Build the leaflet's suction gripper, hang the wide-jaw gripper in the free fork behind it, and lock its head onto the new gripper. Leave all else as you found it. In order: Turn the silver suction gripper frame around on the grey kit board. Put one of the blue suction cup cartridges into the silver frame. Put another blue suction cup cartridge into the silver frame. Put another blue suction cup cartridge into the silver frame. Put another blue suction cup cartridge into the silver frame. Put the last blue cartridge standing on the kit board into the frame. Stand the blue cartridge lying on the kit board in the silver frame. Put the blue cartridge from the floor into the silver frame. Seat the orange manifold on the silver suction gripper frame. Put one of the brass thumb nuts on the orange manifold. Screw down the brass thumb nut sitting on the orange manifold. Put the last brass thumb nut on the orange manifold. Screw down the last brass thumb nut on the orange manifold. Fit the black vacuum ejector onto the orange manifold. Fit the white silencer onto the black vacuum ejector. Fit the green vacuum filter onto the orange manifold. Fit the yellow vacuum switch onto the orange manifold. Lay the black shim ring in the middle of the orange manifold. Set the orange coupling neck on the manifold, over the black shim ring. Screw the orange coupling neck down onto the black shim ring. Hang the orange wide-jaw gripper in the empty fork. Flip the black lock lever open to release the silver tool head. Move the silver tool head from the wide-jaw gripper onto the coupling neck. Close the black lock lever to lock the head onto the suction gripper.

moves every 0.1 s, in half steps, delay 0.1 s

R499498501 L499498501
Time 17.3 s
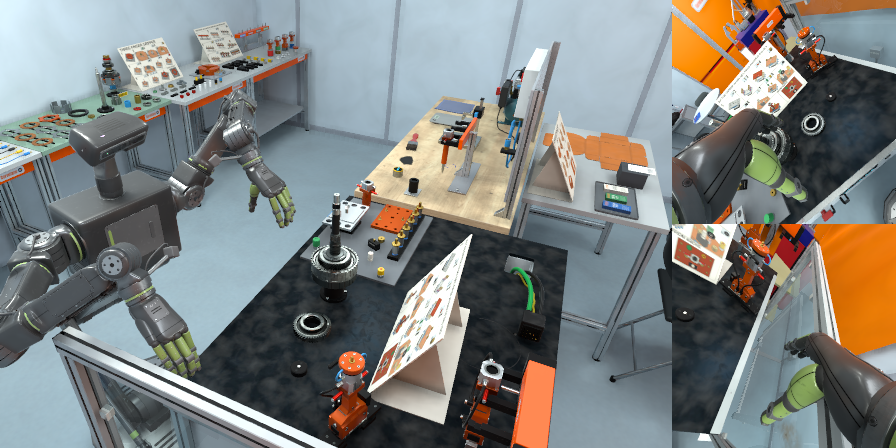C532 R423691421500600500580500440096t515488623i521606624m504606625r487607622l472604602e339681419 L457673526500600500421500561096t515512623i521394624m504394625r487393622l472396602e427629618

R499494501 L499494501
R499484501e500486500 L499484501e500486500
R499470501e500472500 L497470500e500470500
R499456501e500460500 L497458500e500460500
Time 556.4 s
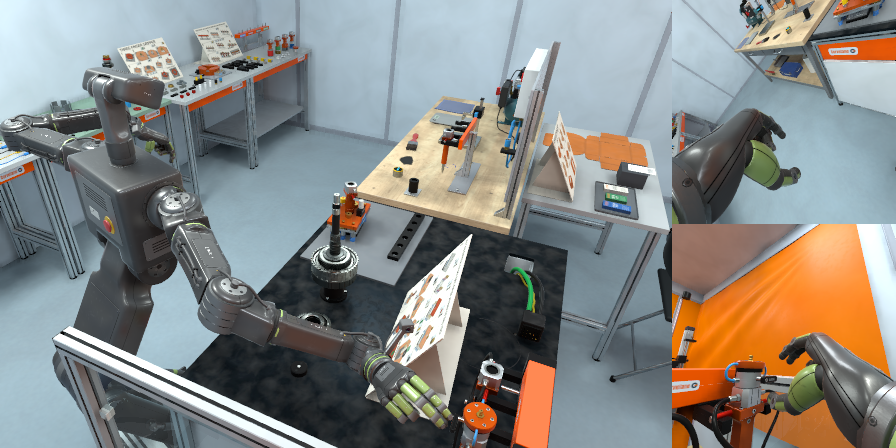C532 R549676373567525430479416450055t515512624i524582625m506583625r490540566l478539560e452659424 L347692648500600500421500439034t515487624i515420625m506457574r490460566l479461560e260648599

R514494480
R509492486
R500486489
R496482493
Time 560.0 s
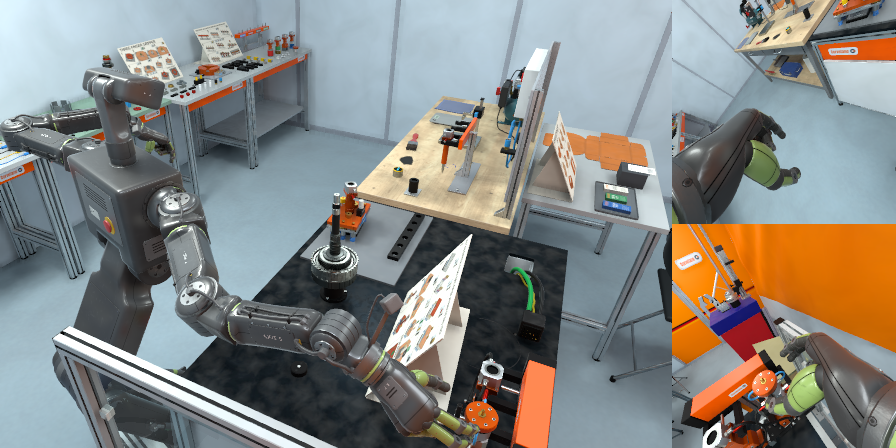C532 R551661369580556523527501404068t515505624i524588625m506588625r490540566l478539560e443656419 L347692648500600500421500439034t515487624i515420625m506457574r490460566l479461560e260648600

hold
hold
hold
R510508510497504500500
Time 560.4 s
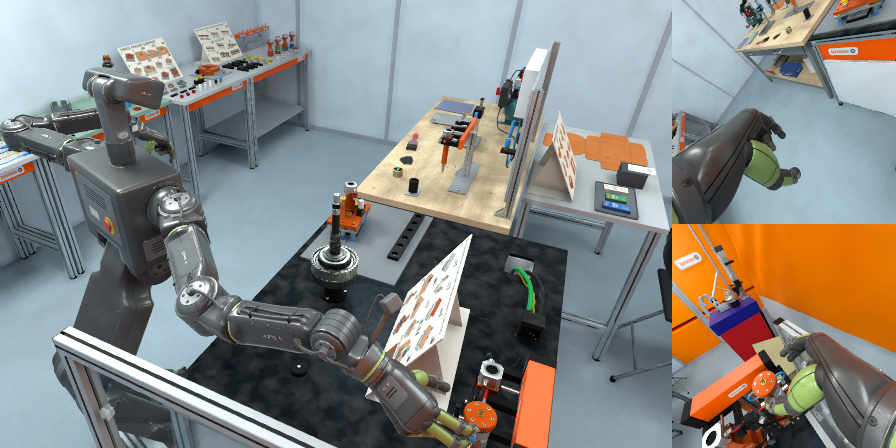C532 R551661369580556523527501404068t515505624i524588625m506588625r490540566l478539560e443656419 L347692648500600500421500439034t515487624i515420625m506457574r490460566l479461560e260648600

R522520517496508499500
R529528519496506499500
R534528515t500501500
R532526510t500507500i500497500m500497500r500500499l501500499
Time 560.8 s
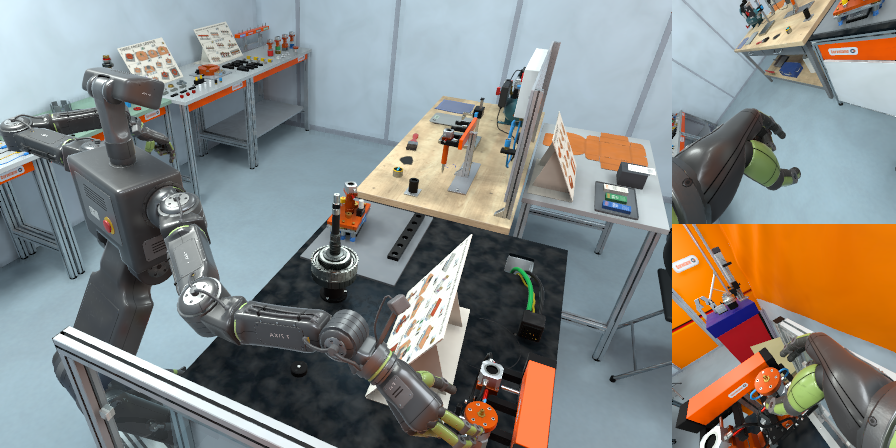C532 R554664370581556519523499403068t515505624i524588625m506588625r490540566l478539560e444657420 L347692648500600500421500439034t515487624i515420625m506457574r490460566l479461560e260648600

R530522510t500501500i499500500m500499500r499500500l501500500
R523516509t500509500i500495500m500495500r500500499l500500499
R517510509t499499500i501500500m501500500r500500501l500500501
R510504507499502499500i501500500l500500501
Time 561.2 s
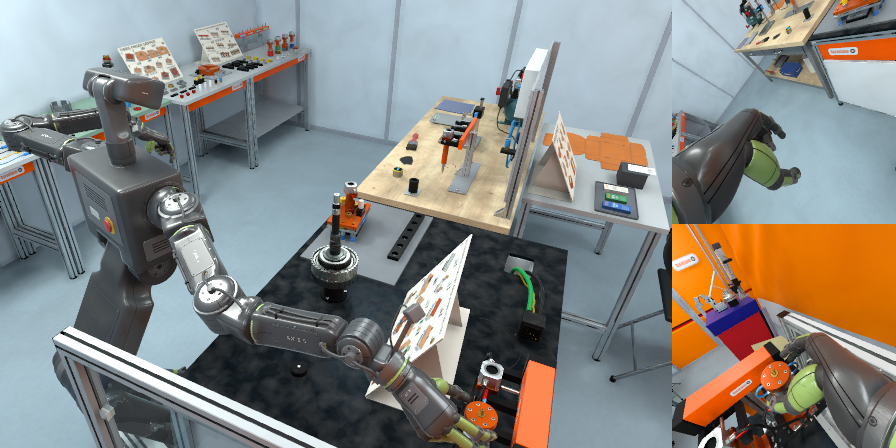C532 R561671372581556518523499403062t516509624i523586626m506586625r490540566l479539559e450658423 L347692648500600500421500439034t515487624i515420625m506457574r490460566l479461560e260648599

Ri500502500l501500500
Rt500498500
R499496501t500505500i500495500m500495500
Rt500505500i500495500
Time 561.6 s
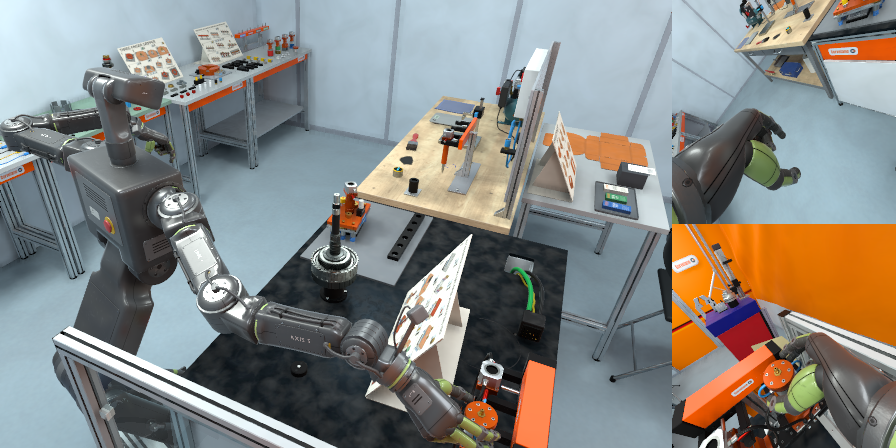C532 R563672372581555517522498403063t515508624i524586626m507587625r490540566l479539560e451658423 L347692648500600500421500439034t515487624i515420625m506457574r490460566l479461560e260648599

Ri500495500m500495500
Rt500504500i500495500m500495500
Rt500504500i500495500m500495500
Rt500504500i500495500m500495500
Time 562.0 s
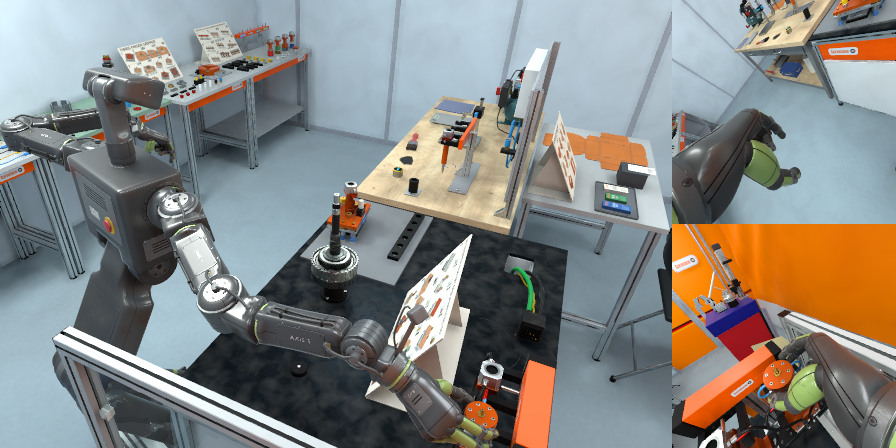C532 R563671372581556517522498403052t515513624i524580626m507580625r490540566l479539560e451658423 L347692648500600500421500439034t515487624i515420625m506457574r490460566l479461560e260648599

Rt500499500i499500500m500495500
Rm500495500
Rt500502500i500498500m499500500
Rt501512499i500494499m500498499r500500498l500500499
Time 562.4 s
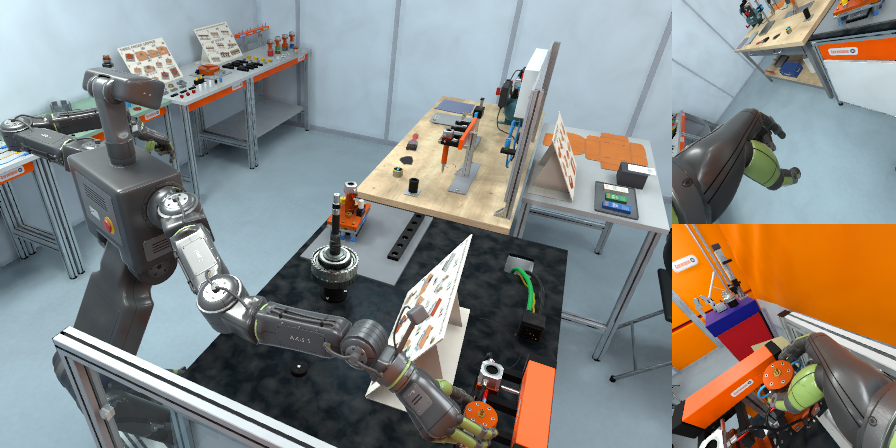C532 R563671372581556517522498403049t515512625i523579626m507575625r490540566l479539560e451658423 L347692648500600500421500439034t515487624i515420625m506457574r490460566l479461560e260648599

Rt501520497i500490499m500493498r500500497l500500497
Rt502524495i499487498m500490497r500500497
Rr500500497l501500497
Rt502524495i498485497m500490497r500500497
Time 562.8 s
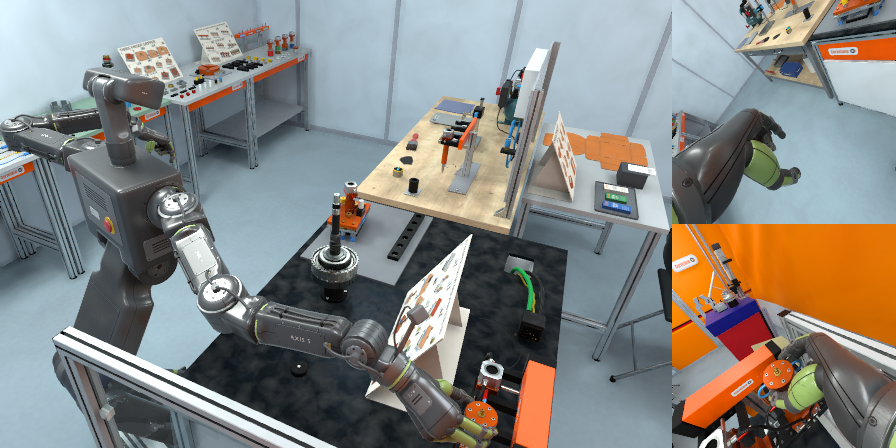C532 R563672372581556518522498403045t515516624i524577626m506573625r490540564l479539557e451658423 L347692648500600500421500439034t515487624i515420625m506457574r490460566l479461560e260648599

Rr500500497l501501498
Rr500500497l500500498
hold
Rr500501497l500500498
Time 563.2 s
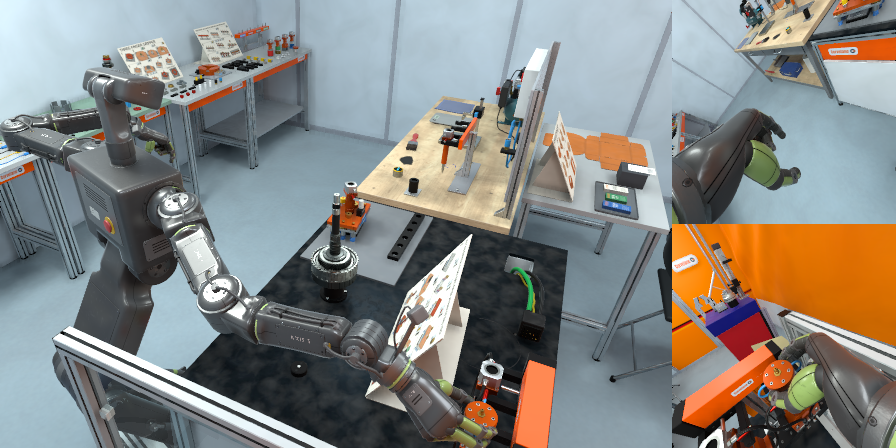C532 R563672372581556518522498403044t515516624i524577625m506573625r490540560l479540554e451658423 L347692648500600500421500439034t515487624i515420625m506457574r490460566l479461560e260648599

R500488503
R500482503
R500478506r499501499l500501499
R499478504
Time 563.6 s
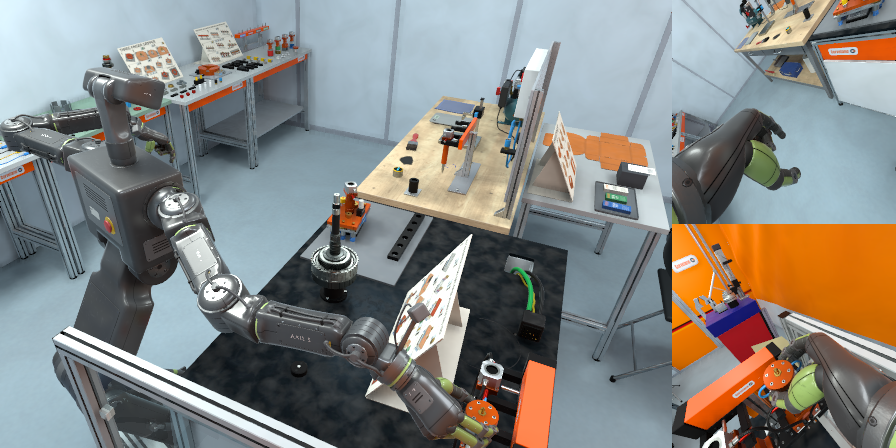C532 R563670372581556517522498402044t514516624i523577625m506573625r490541558l479540552e451658423 L347692648500600500421500439034t515487624i515420625m506457574r490460566l479461560e260648599

R499482504
Rr500501499l500501499
hold
hold
R498476507
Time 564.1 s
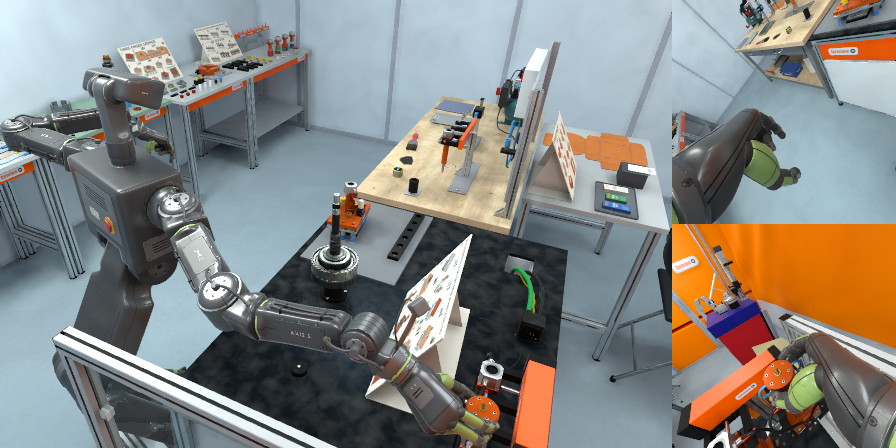C532 R563668372581556517522498403044t514516624i523577625m506573625r490542557l478541551e451657423 L347692648500600500421500439034t515487624i515420625m506457574r490460566l479461560e260648599

R496458513
R483452537
R467456560
R456460581500500500500
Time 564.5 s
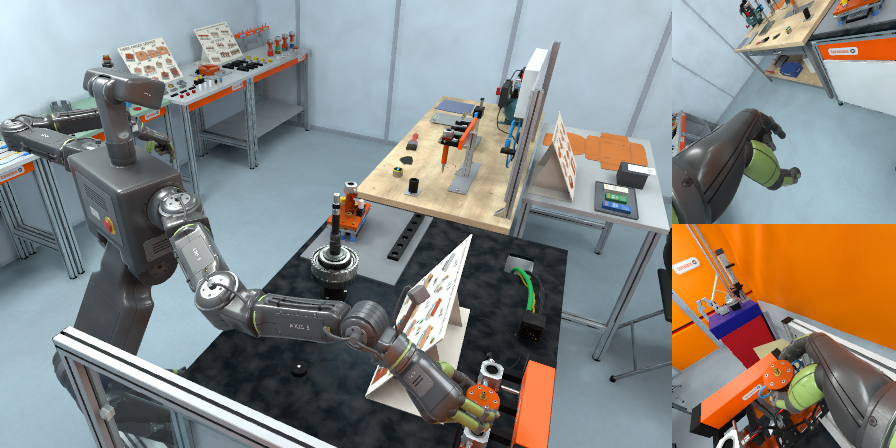C532 R561662375581556518522498403044t514516624i524577625m506573625r490542556l478541551e449655422 L347692648500600500421500439034t515487624i515420625m506457574r490460566l479461560e260648599

R455464597500498500500
R462474604500490500500
R472484609501482501500
R479492610501480501500t505524495r500501499
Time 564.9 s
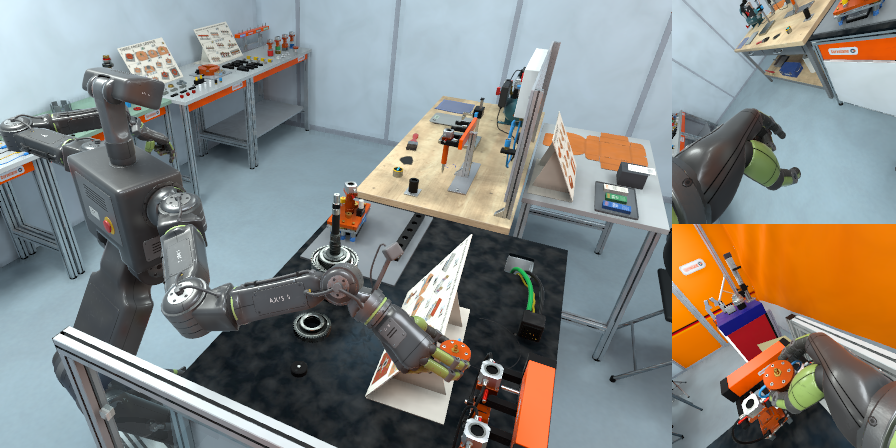C532 R552655394581556519524497403044t514516624i523577625m506573625r490542556l478541551e436656417 L347692648500600500421500439034t515487624i515420625m506457574r490460566l479461560e260648599

R483496611500478500500
R484498610500478500500
R483498611501478501500
R483498611501478501500
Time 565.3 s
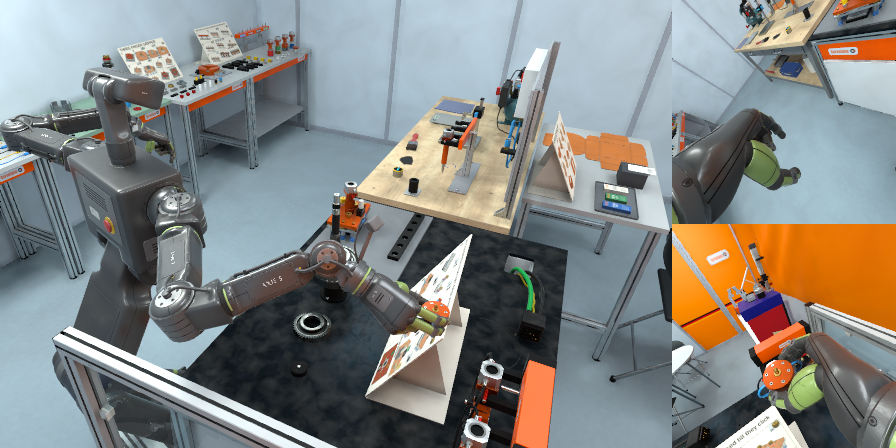C532 R549654415578556529537497407044t515516624i523577625m506573625r490543556l478541551e431657416 L347692648500600500421500439034t515487624i515420625m506457574r490460566l479461560e260648599

R484498613500478500500
R486498612500478500500
R486498612501478501500
R484498610501480501500
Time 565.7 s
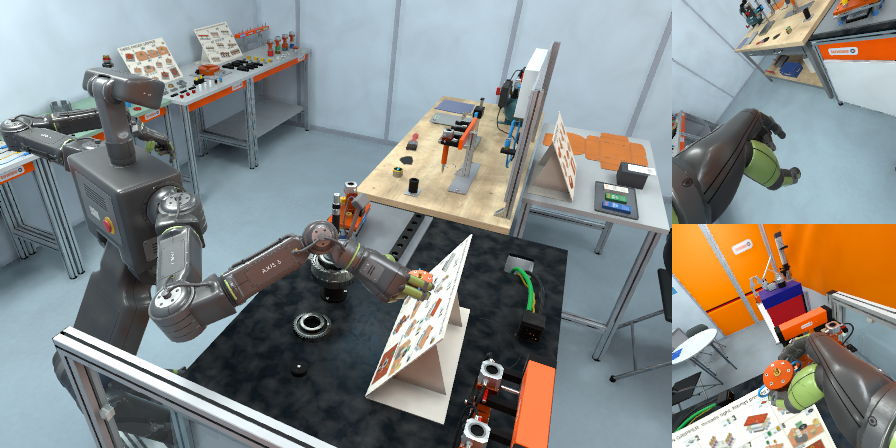C532 R545654442571556542552498415044t515516624i523577625m506573625r490543556l478541551e432657416 L347692648500600500421500439034t515487624i515420625m506457574r490460566l479461560e260648599

R484498604500480500500e524504507
R489498586500484500500
R492496561500488500500
R495498532
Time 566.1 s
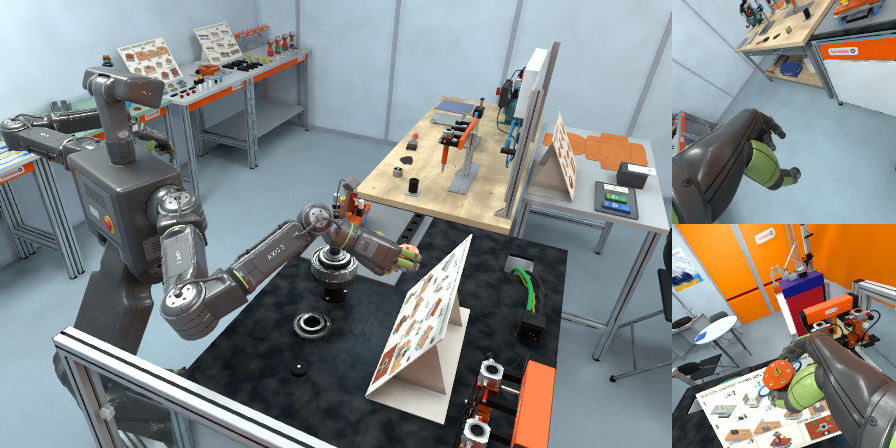C532 R542654463565556552563498423044t515516624i523577625m506573625r490543556l478541551e437657417 L347692648500600500421500439034t515487624i515420625m506457574r490460566l479461560e260648599

R497496511
hold
hold
hold
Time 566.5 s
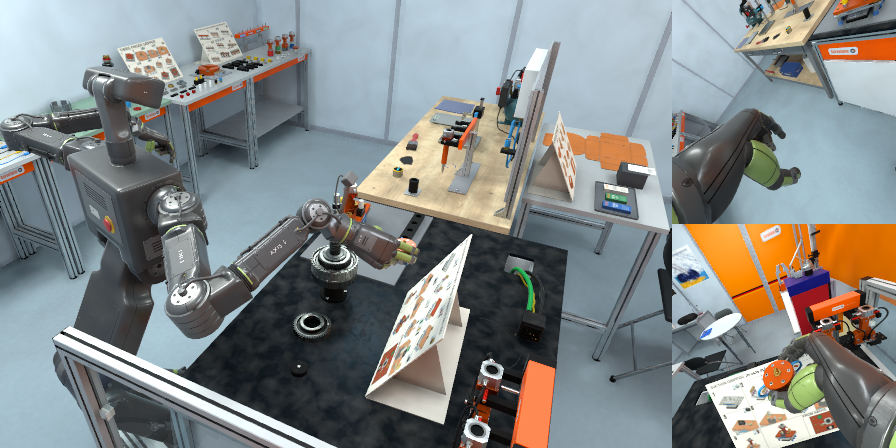C532 R541654468563556553565498424044t515516624i523577625m506573625r490543556l478541551e438657417 L347692648500600500421500439034t515487624i515420625m506457574r490460566l479461560e260648599

Rt502524495m499491498 B501502498
B503507494
B506512489
B509516485
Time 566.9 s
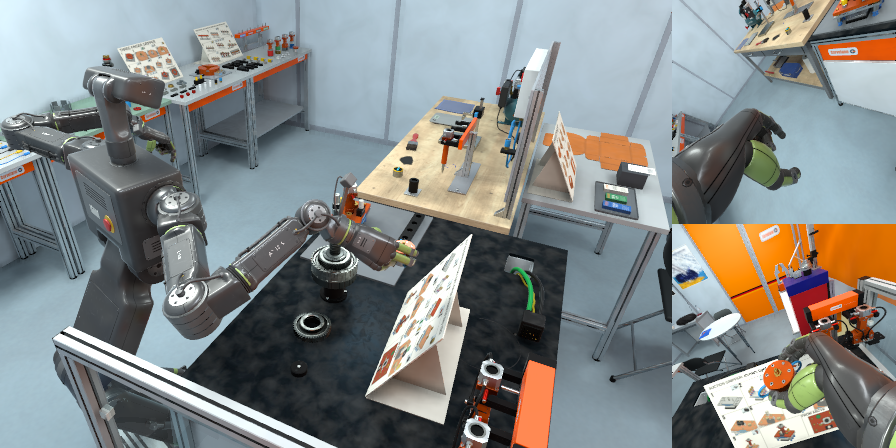C532 R541655467564556553565498424044t514516624i523577625m506573625r490543556l478541551e437657418 L348692648500600501420500440034t515487624i515420625m506457574r490460566l479461560e260648601

B511521481
B513526477
B515530473
B518534469
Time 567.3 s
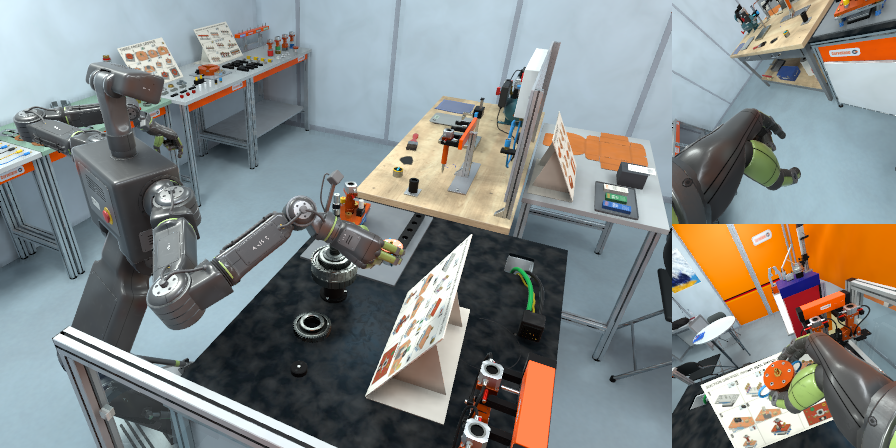C532 R534654467567556549561498420044t514516624i523577625m505573625r490543556l478541551e428657424 L351692659500600500417500444034t515487624i515420625m506457574r490460566l479461560e262648616

B520538465
B522542461
B524545458
B526549455
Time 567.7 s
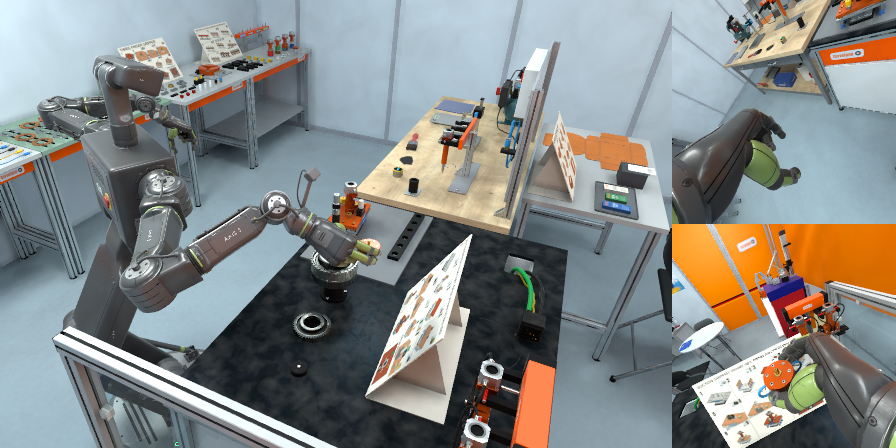C532 R519654467572556541551498414044t514516624i523577625m505573625r490543556l478541551e411657435 L361692680500600500411500455034t515487624i515420625m506457574r490460566l479461560e266648644

B528552453
B529554450
B531557447
B532559445
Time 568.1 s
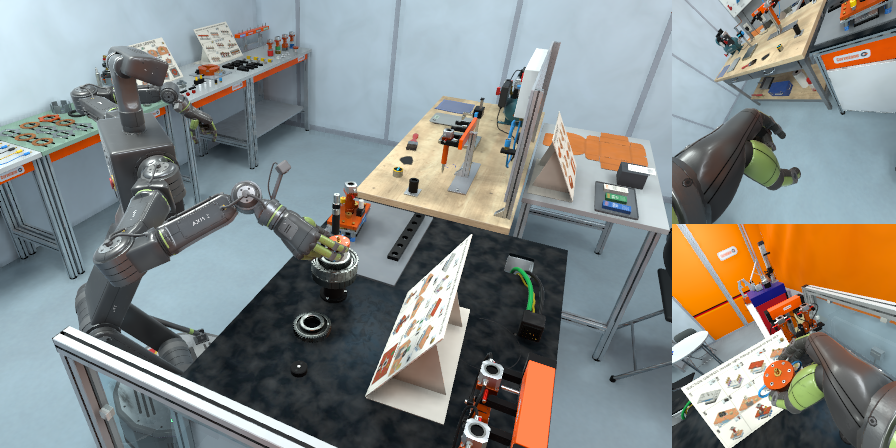C532 R502654470577556530537498407044t514516624i523577625m505573625r490543556l478541551e391657454 L376692704500600500405500468034t515487624i515420625m506457574r490460566l479461560e277648681

B534561443
B535562442
B535564441
B536565440
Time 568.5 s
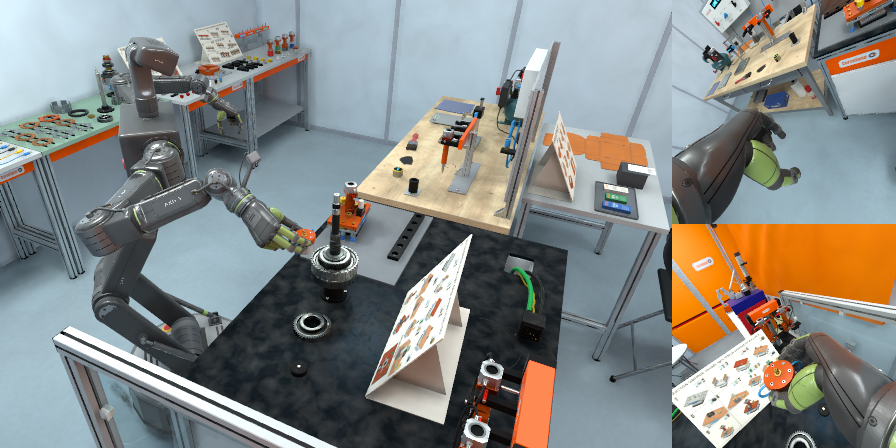C532 R482654477581556516521498402044t514516624i523577625m505573625r490543556l478541551e371657479 L399692728500600500401500485034t515487624i515420625m506457574r490460566l479461560e297648723

B537565439
B537566439
B536566439
B536565439
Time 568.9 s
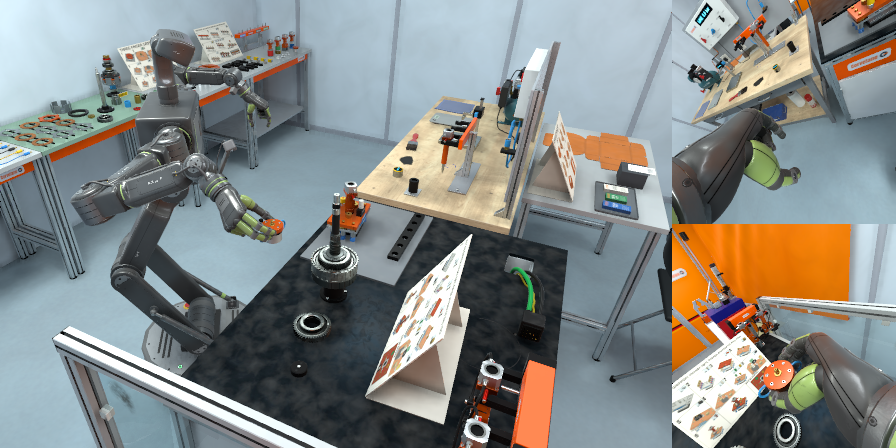C532 R463654488583556501503498400044t514516624i523577625m505573625r490543556l478541551e354657510 L427692750500600500400500503034t515487624i515420625m506457574r490460566l479461560e326648763

B536564440
B535563441
B534561443
B533560444
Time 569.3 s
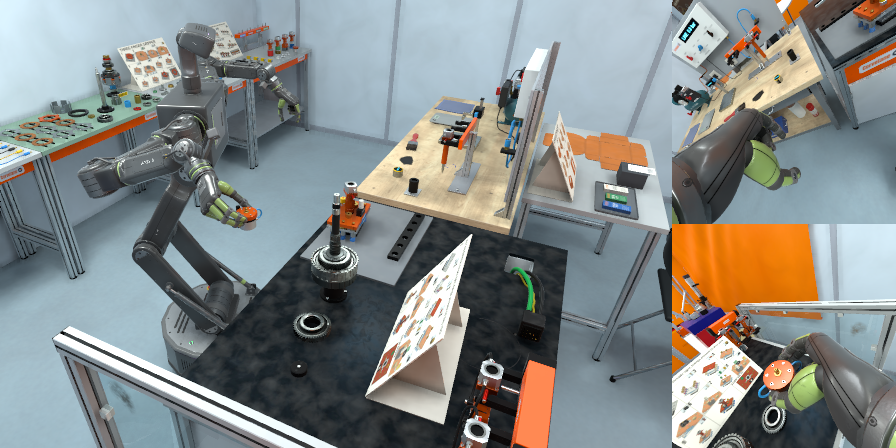C532 R446654502582556486485498401044t514516624i523577625m505573625r490543556l478541551e343657543 L458692766500600500402500521034t515487624i515420625m506457574r490460566l479461560e361648797

B532558446
B530555449
B529553451
B527551453
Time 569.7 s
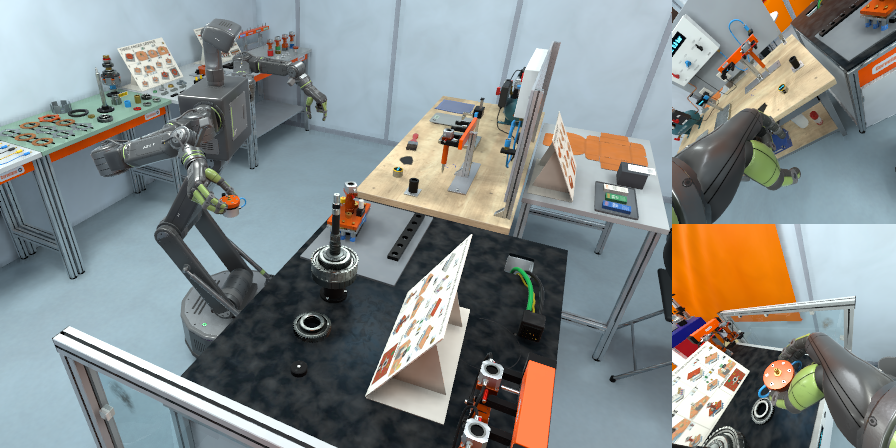C532 R434654516578556473469498405044t514516624i523577625m505573625r490543556l478541551e338657575 L488692776500600500407500536034t515487624i515420625m506457574r490460566l479461560e397648822

B525548456
B523544460
B521540464
B519536467
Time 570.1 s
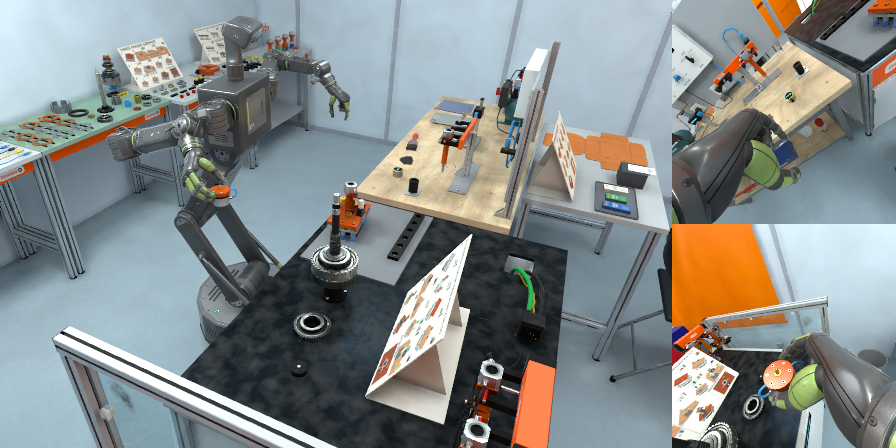C532 R426654529574556463457498410044t514516624i523577625m505573625r490543556l478541551e338657600 L513692780500600500412500548034t515487624i515420625m506457574r490460566l479461560e430648838

B517532470
B514527474
B512523479
B509519483
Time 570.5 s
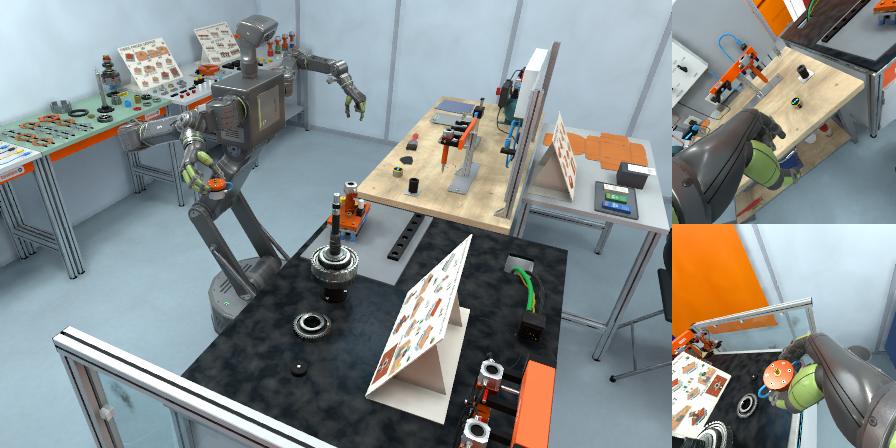C532 R422654538571556457450498414044t514516624i523577625m505573625r490543556l478541551e340657618 L529692780500600500417500555034t515487624i515420625m506457574r490460566l479461560e453648846

B507514487
B505509492
B502504496
hold
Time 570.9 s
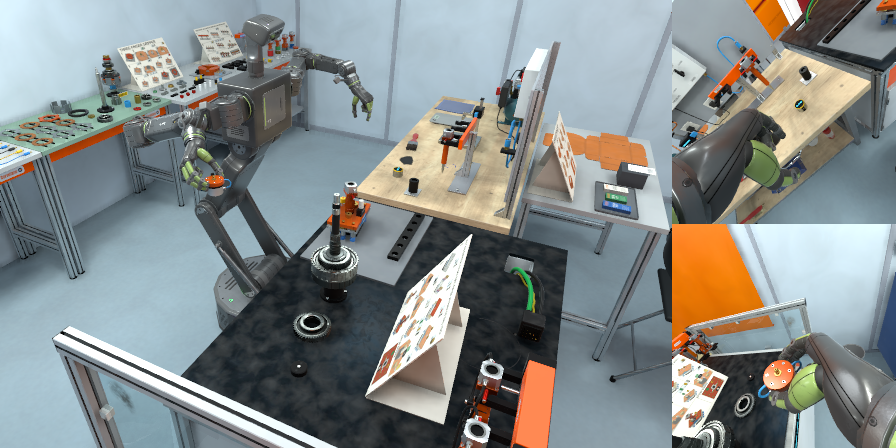C532 R420654542569556455447498415044t514516624i523577625m505573625r490543556l478541551e342657625 L536692780500600500419500558034t515487624i515420625m506457574r490460566l479461560e464648848

R497500497
hold
hold
hold
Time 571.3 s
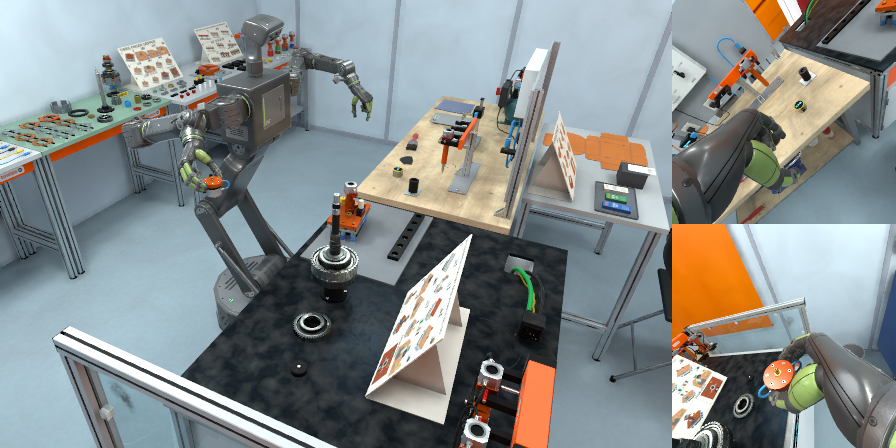C532 R419654541570556455447498415044t514516624i523577625m505573625r490543556l478541551e342657626 L535692779500600500419500558034t515487624i515420625m506457574r490460566l479461560e464648849

R520500514500492500500
R539504526500482500500
R559506540501472501500
R574510551501466501500
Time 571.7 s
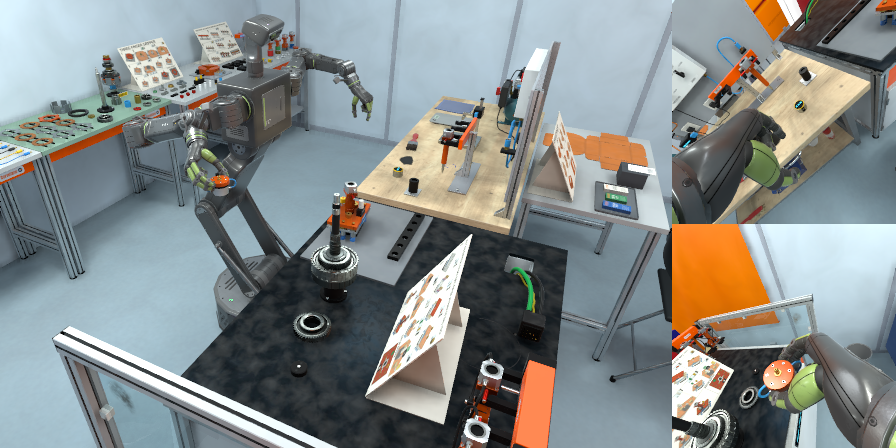C532 R423655544572556459452498412044t514516624i523577625m505573625r490543556l478541551e341657626 L536692780500600500419500558034t515487624i515420625m506457574r490460566l479461560e464648849

R583512556501464501500
R584512558501462501500
R583510556501460499500e517500480
R583510556501460499500e523502475
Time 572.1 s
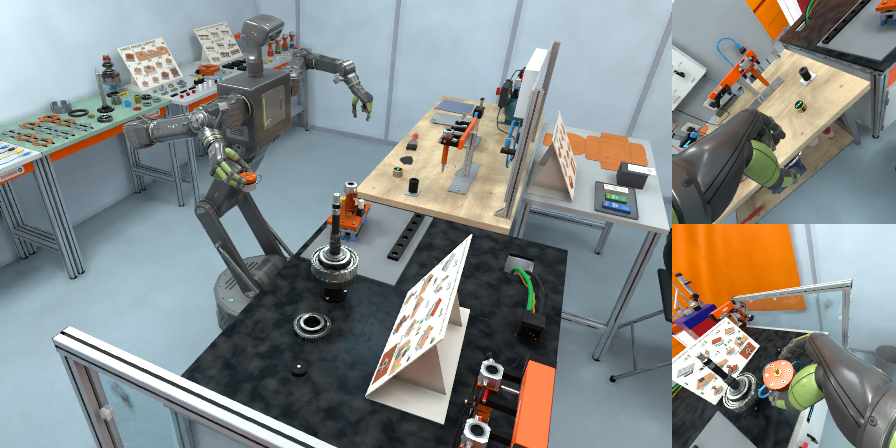C532 R443658558580557483480499402044t514516624i523577625m505573625r490543556l478541551e343656623 L536692780500600500419500558034t515487624i515420625m506457574r490460566l479461560e464648849

R583510556501462501500e524496471
R586512556501462501500e533492465
R586512556501460501500e534496464
R584512555501460499500
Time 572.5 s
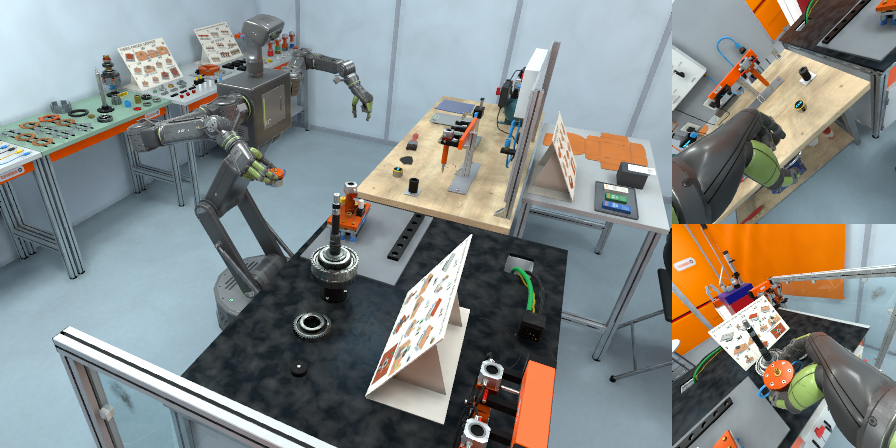C532 R461661571581558507509500400044t514516624i523577625m505573625r490543556l478541551e349655617 L536692780500600500419500558034t515487624i515420625m506457574r490460566l479461560e464648849

R584514552501460499500
R586516553501460501500
R586516553501460501500
R586518553501462501500
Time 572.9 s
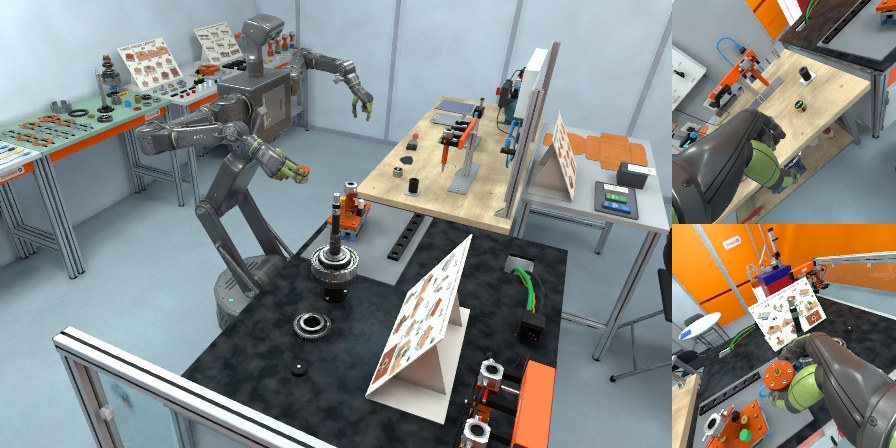C532 R479665583575558532539501408044t514516624i523577625m505573625r490543556l478541551e359654608 L536692780500600500419500558034t515487624i515420625m506457574r490460566l479461560e464647849

R586522551500466500500
R587524549500470500500
R586526548501470499500
R586530548501470499500
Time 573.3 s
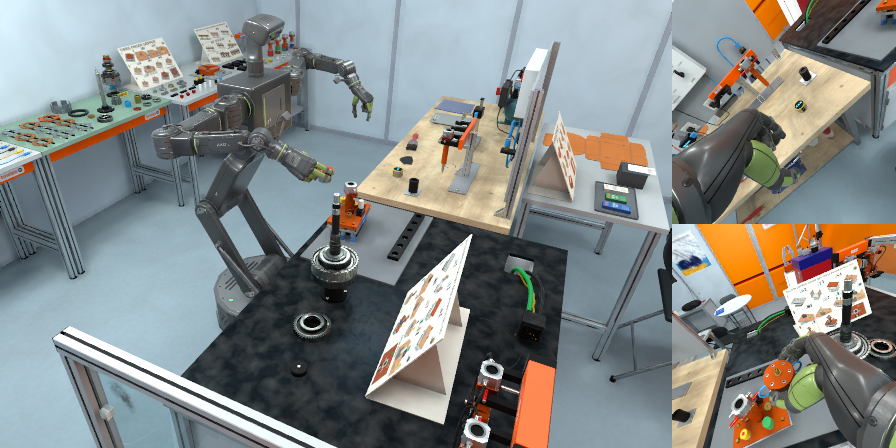C532 R498670595564558550561501421044t514516624i523577625m505573625r490543556l478541551e374652599 L536692780500600500419500558034t515487624i515420625m506457574r490460566l479461560e464647849

R584530544500470500500
R581528541500470500500
R566522533499476499500
R545514526499484499500
